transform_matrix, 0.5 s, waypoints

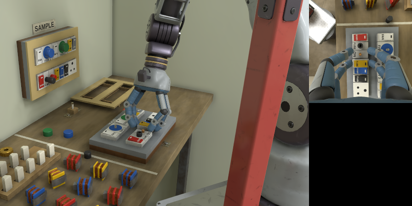R 698 86 841, -25 29 -92, 76 65 0, 32, tips 18 -24 146, 18 24 146, -18 28 147, -18 -28 147. Base. Camera -35 469 1265, 80 -45 -40, -47 -88 5
matrix: -0.603 0.757 -0.252 0.698 0.699 0.653 0.289 0.086 0.384 -0.001 -0.924 0.841; gripper: 0.032; thumb: 0.018 -0.024 0.146; index: 0.018 0.024 0.146; middle: -0.018 0.028 0.147; ring: -0.018 -0.028 0.147
base: 0.000 0.000 0.000

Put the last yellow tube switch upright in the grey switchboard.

matrix: -0.603 0.757 -0.252 0.697 0.700 0.654 0.289 0.086 0.383 -0.002 -0.924 0.834; gripper: 0.033; index: 0.018 0.025 0.146; middle: -0.018 0.005 0.140; ring: -0.018 -0.004 0.140
